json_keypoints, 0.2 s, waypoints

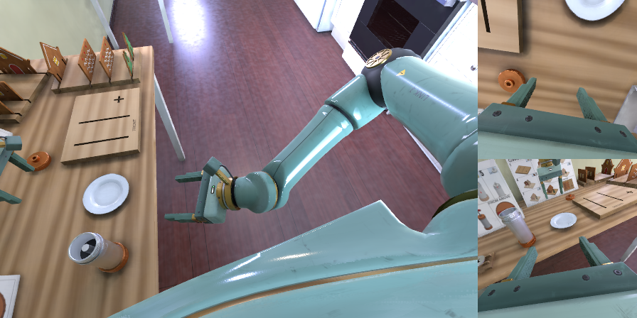R 342 31 102, 43 82 -38, 89 -46 1, 82. L 540 390 71, 0 0 -100, -97 26 0, 80. Base. Camera 102 -25 588, 49 -20 -85, -37 -93 0
{"right": {"points": [290.5, -67.5, 147.1, 296.7, 54.4, 101.2, 387.5, 7.2, 102.2]}, "left": {"points": [540.4, 390.0, 190.8, 492.2, 403.0, 70.8, 588.5, 377.2, 70.8]}, "base": [0.0, 0.0, 0.000]}

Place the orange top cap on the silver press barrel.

{"right": {"points": [291.2, -67.7, 146.9, 297.4, 54.3, 100.9, 388.2, 7.1, 101.8]}, "left": {"points": [541.1, 389.9, 190.4, 492.8, 402.9, 70.5, 589.1, 377.1, 70.4]}, "base": [24.2, -8.0, 0.015]}
